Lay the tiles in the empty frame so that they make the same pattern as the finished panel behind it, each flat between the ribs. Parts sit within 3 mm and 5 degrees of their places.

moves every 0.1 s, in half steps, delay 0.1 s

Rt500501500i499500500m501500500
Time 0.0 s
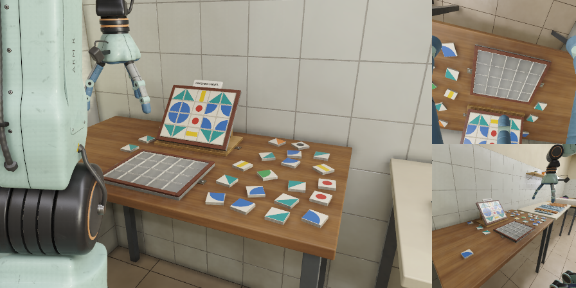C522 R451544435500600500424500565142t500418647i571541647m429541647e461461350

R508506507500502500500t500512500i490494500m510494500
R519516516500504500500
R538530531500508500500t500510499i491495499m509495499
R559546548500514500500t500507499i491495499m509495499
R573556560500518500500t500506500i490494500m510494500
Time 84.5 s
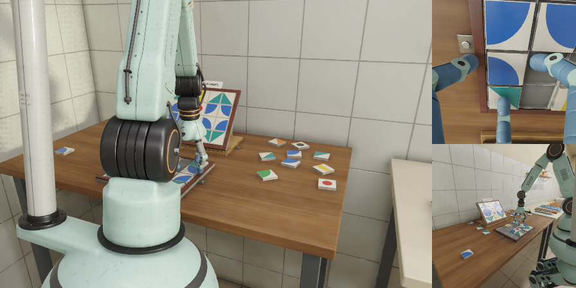C522 R485604480500600500437500578067t500458647i536521646m464520647e480470431

R593486528499502498500
R614494535
R619498536500502500500
R622500536500504500500
R622500536
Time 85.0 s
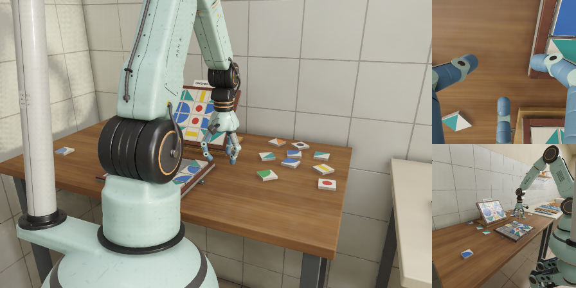C522 R512601488499600500439500579067t500458647i536521646m464520647e488473434

R620500537500502497500
R620500537
R619500536500502497500
R622500536500504497500
R622502536
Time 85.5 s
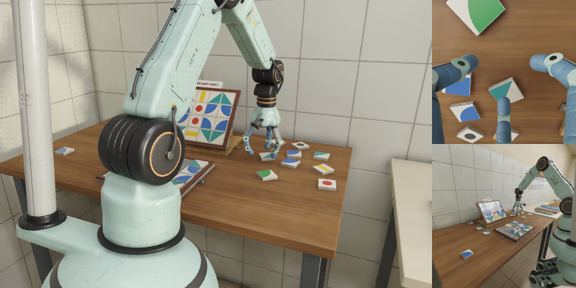C522 R545601498499600499440500580067t500458647i536521646m464520647e503483442

R620502537502504499500
R620500537
R622500536
R615506534500502497500
R606514531500504497500
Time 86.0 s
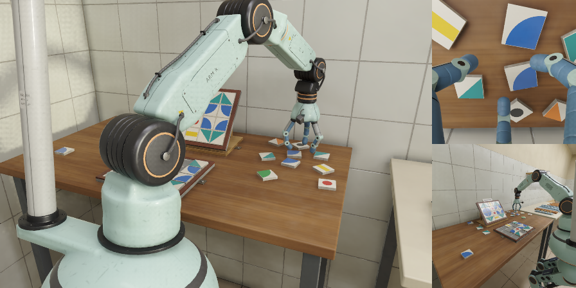C522 R579601507499600500442500582067t500458647i536521646m464520647e521502450

R572520523
R541522514
R516512508
hold
R500500500
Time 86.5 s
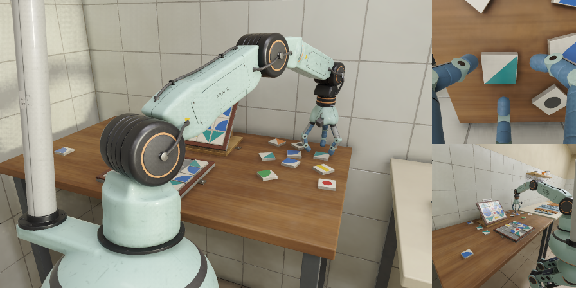C522 R593606512500600500443500582067t500458647i536521646m464520647e531521454

hold
R500502500
R506510501503500500500
R508518501
R508526501
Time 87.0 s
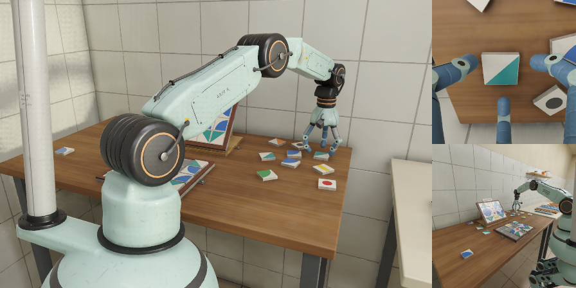C522 R593607512500600501443499582067t500458647i536521646m464520647e532521453

R506530501502500499500
R503522500
R500512500
R500510500
hold
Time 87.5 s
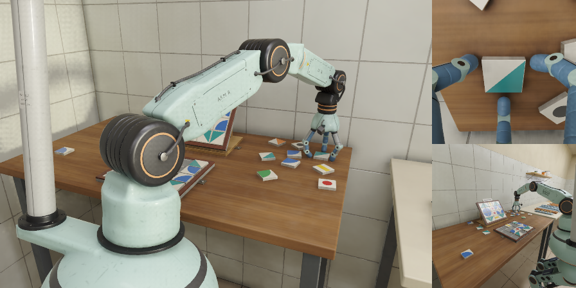C522 R594612512501600502443499582067t500458647i536521646m464520647e533524454

hold
Rt500512500i490494501m510494500
hold
Rt500513500i490494500m511494500
Rt500498500i496498500m505498500
Rt500503499i495497499m503498499
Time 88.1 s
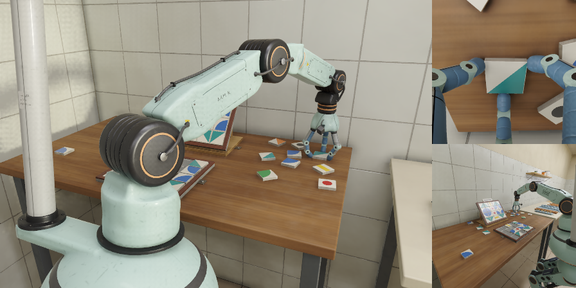C522 R594611512500600501443499582052t500467647i533519647m472516647e533524454

Rt500506498i492495498m506496497
hold
Rm505497498
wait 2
R501490502
R494470499500498500500
R458452491500486500500
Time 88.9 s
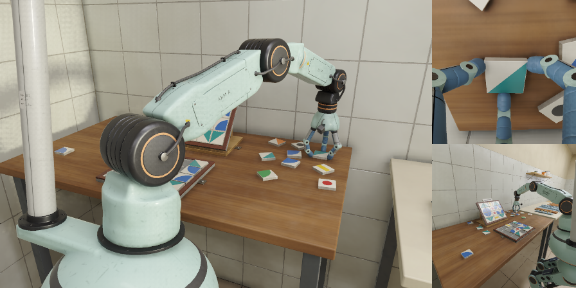C522 R594610512500600501443499582051t500468647i532519647m473516646e533524454

R417448480502474499500
R388466471500464497500
R374486469499460498500
R372498469498458501500
R369502468497458502500i494494498
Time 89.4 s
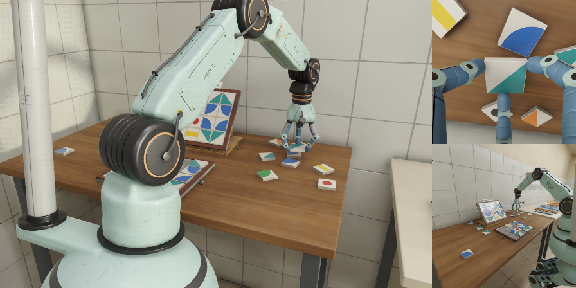C522 R568601506501600502422500563051t500468647i532519647m473515646e518498449

R368502471497458502500
R368500477498456501500
R368500481498456501500
R368500484498458501500
R368500491498458501500
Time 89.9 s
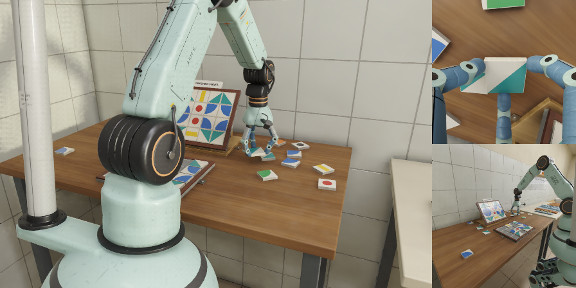C522 R533602499501600502404500527051t500468647i532518647m473516646e500482443

R368500497498458501500
R367502502498458501500
R372500509498458501500
R371500514498458501500
R372500519498458501500
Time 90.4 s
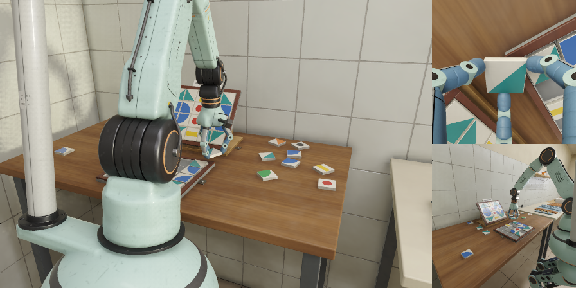C522 R497602500501600501401501487051t500468647i532518647m473516646e485476440

R367500522498458501500
R371500524500460503500
R375500524500460503500
R386502521500462503500
R416502515500472503500
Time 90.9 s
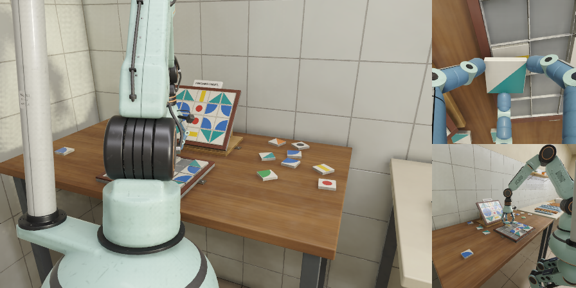C522 R462602505501600500413501450051t500468647i532518647m473516646e473477444

R453500510498486501500
R478500507500494500500m504496498
R491500502501496502500
hold
hold
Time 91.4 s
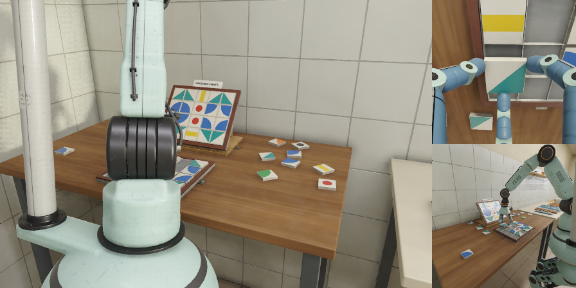C522 R452602507500600500420500440051t500468647i532518647m473515646e468479446

hold
R504508502
R508516501
R507522500m504498499
R503522500500498500500
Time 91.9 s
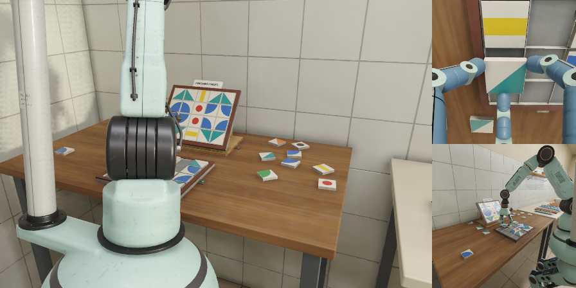C522 R453604507500600500420500440051t500468647i532518647m473515646e468479447

R501516502
R500508500
hold
R500502500
hold
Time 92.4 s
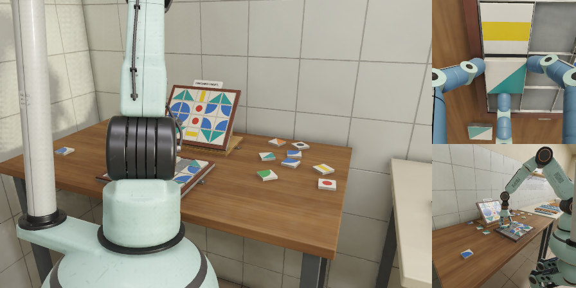C522 R453607507500600500420500440051t500468647i532518647m473515646e468481449

R500500500
Rt500504499i495496499m502498500
Rt500501500i498499500m501499500
Rt500499500i501501500m499500500
Rt500497500i503501500m498502500
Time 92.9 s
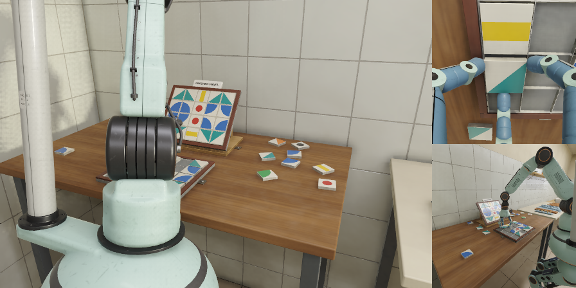C522 R453607507500600500420500440052t500467647i532519647m472516647e468481449

Rt500495500i505502500m496503500
Rt500492500i505502500m493504500
Rt500494500i501501500
Rm496502500
hold
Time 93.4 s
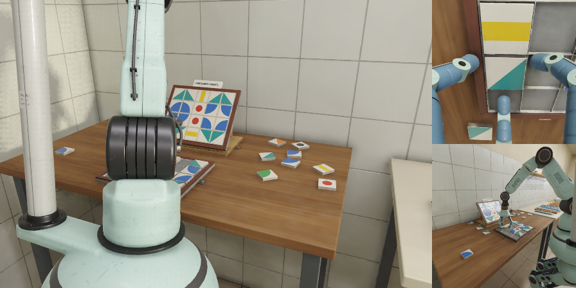C522 R453607507500600500420500440066t500459647i537521647m466520647e468481449

Rm499501500
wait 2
R506484498500502500500
R519470496500506500500
R556472485500518500500
R593482478500530500500
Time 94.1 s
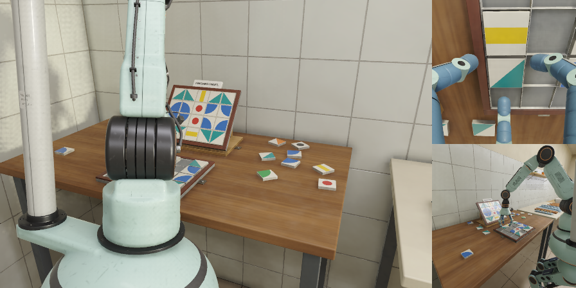C522 R456603507500600500418500443067t500458647i536521647m465521647e469479447

R613492470500536500500
R620498470499540498500
R623500470499540498500
R621500472499540498500
R623500478499540498500
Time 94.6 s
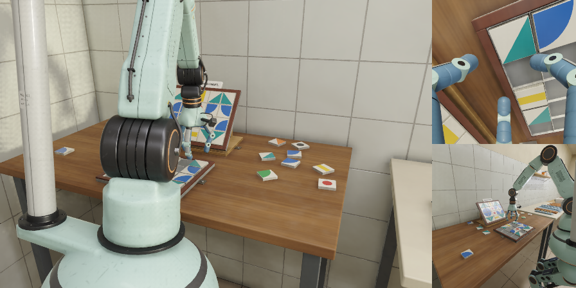C522 R488602499500600500403500475067t500458647i536521647m465521647e480475440

R624500485499540498500
R626500495499540498500
R622500506499538498500
R619500528502538499500
R612502546500538497500
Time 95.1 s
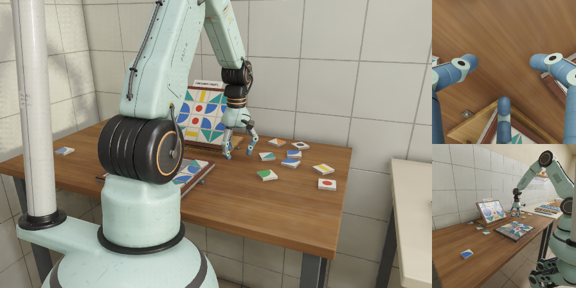C522 R522601497499600500401499513067t500458647i536521647m465521647e493478440

R600506560499538498500
R589512566499534498500
R562520549502524499500
R530522527502514499500
R511514512
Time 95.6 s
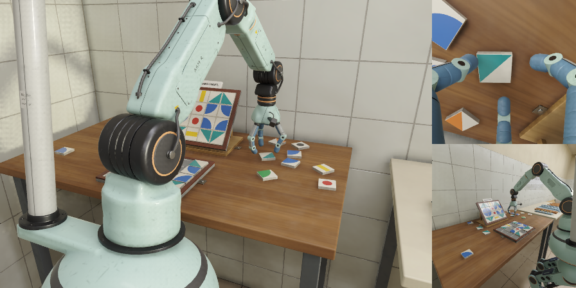C522 R545605511499600500409499541067t500458647i536521647m465521647e506491450

hold
hold
hold
R506508501503500500500
R508518501
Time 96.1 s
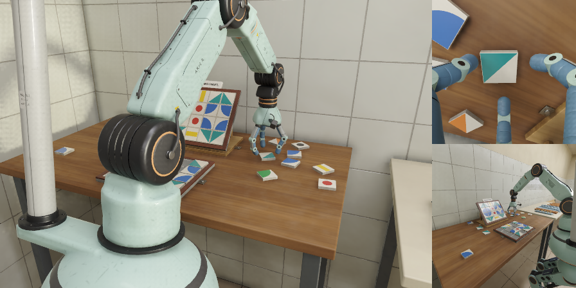C522 R545606512500600500409500542067t500458647i536521647m465521647e507493452

R507526500
R503528500
R501520502502500499500
R500512500
hold
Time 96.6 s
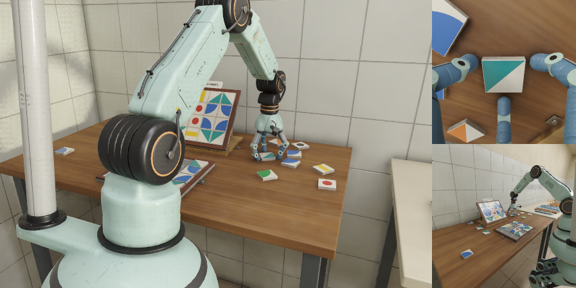C522 R547611512500600501409499542067t500458647i536521646m465521647e509496453

hold
hold
Rt500512500i490494500m510494500
hold
Rt500513500i490494500m510494500
Rt500502499i498498500m505497500
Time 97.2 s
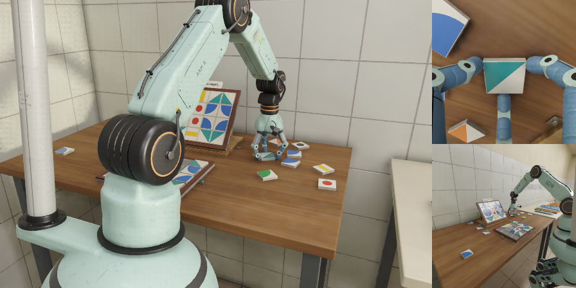C522 R547611512500600501409500542053t500465647i531518647m472516647e509496453

Rt500504498i497497499m503498498
Rt500507497i493495498m506497497
Ri493496498
Rt500507499
hold
hold
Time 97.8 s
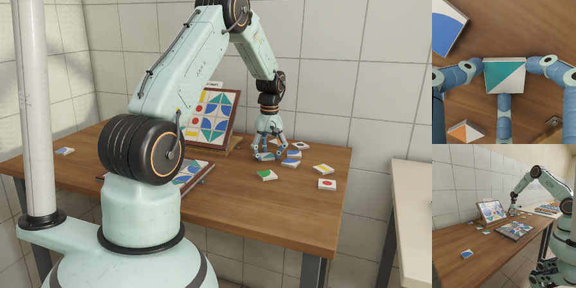C522 R547612512500600501409500542051t500467646i531518646m474516646e509496453

R498488501
R492468499501500502500
R463452480501508502500i493496499m505496499
R427452460500516500500
R398468447500522500500
R386490445498526501500i493495498
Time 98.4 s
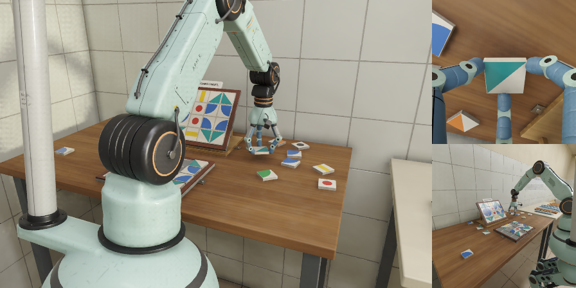C522 R539603508500600502412499547051t500467647i530519646m473516647e502487448

R378498451498528501500
R373500460498526501500
R372500476498526501500
R368500487497528502500
R372500499497526502500
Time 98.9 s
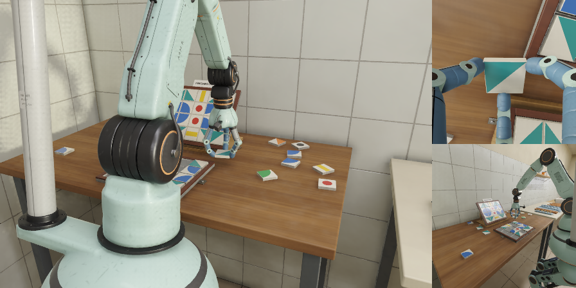C522 R506602496501600501426500568051t500467647i530519646m473516647e487475438

R381502504498524501500
R412502506500516503500
R447502502500510503500i494494498m506497498
R474502502
R490500503
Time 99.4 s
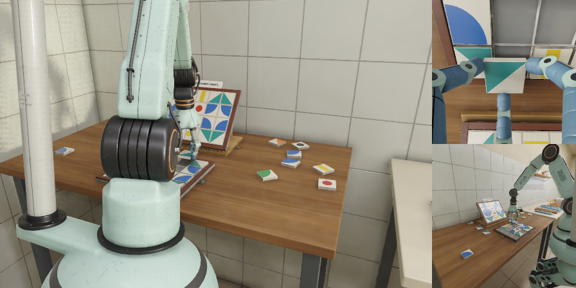C522 R479602496501600500440500580051t500467647i530518646m473516647e478474438

hold
hold
hold
R500512500500502500500
R497524500
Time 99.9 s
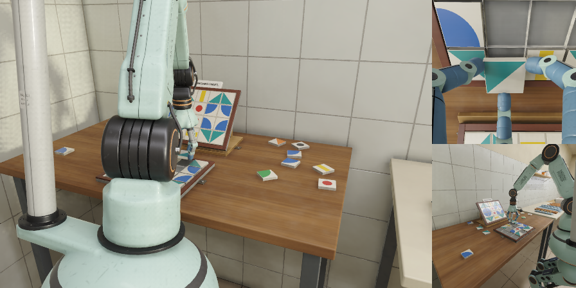C522 R478602496500600500441500580051t500467647i531518646m473516646e478474438

R497522500
R500514500
R500506500
hold
hold
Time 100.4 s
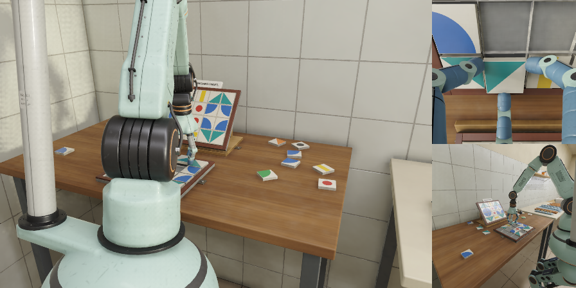C522 R477606496500600500441500581051t500467647i531518646m473516646e478476442

Rt500504499i495497499m504498499
Rt500501500i498499500m501499500
Rt500499500i501500500m499501500
Rt500497500i503501500m497502500
Rt500495500i504502500m496502500
Rt500492500i506503500m492504500
Rt500495500i504502500
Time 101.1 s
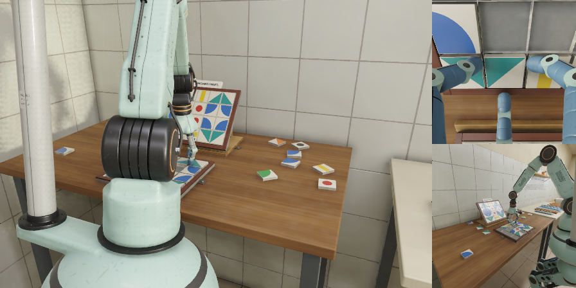C522 R477606496500600500441500581057t500463647i533519647m471518647e478476441

hold
hold
hold
R507486500
R520474500
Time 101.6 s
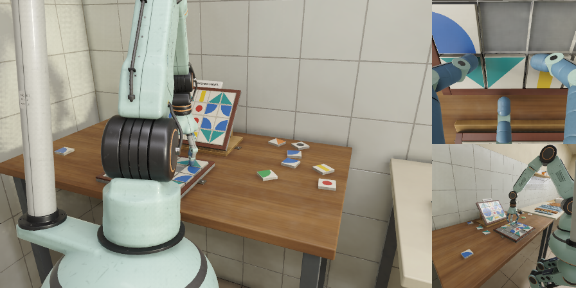C522 R477606496500600500441500581068t500458647i537521647m464521647e478476441

R556476501500498500500i499499500
R593486500500494500500
R613494500500492500500
R621498502500492500500
R624500505499492498500
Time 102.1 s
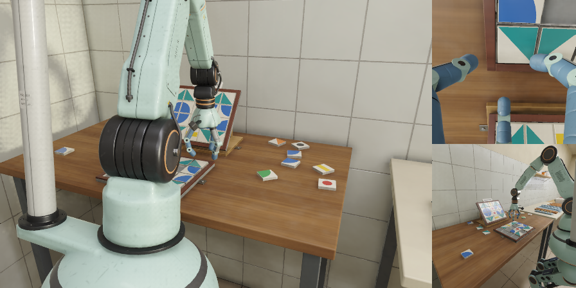C522 R499602497499600500438499578067t500458647i536521647m464521647e484475438

R623502510499492498500
R620500517500492497500
R617500522500492497500
R617500530500490497500
R615502536502490499500
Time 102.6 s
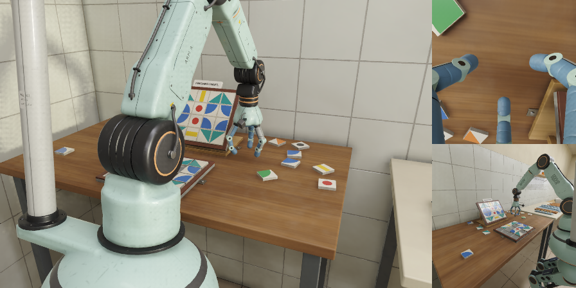C522 R531602501500600500432500573067t500458647i536520647m464521647e497481443

R615502544500492500500
R610502547499492498500
R608506547500492497500
R597512542502494499500
R567518530502496499500
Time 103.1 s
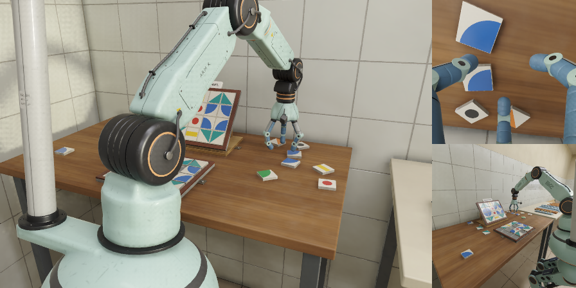C522 R562603513499600499426500567067t500458647i536520647m464521647e513497452

R536520518
R513514508
hold
hold
hold
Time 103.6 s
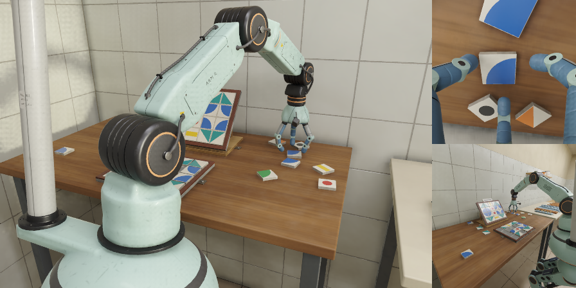C522 R569606516500600500425500566067t500458647i536520647m464521647e519507455

R506508501502498499500
R513518500
R510526500503500500500
R506526501
R500520500
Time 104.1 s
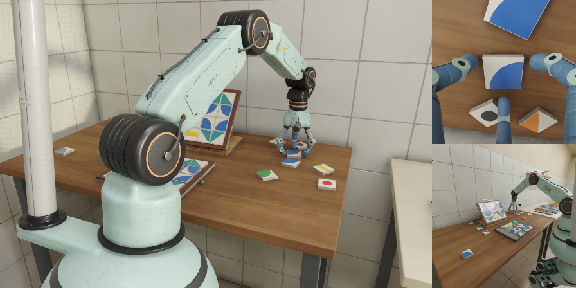C522 R571609516500600501425499566067t500458647i536520647m464521647e520508455

R500512500
hold
R500508500
Rt500500499
hold
Rt500507500i495498501m505497500
Rt500512501i490495501m511494500
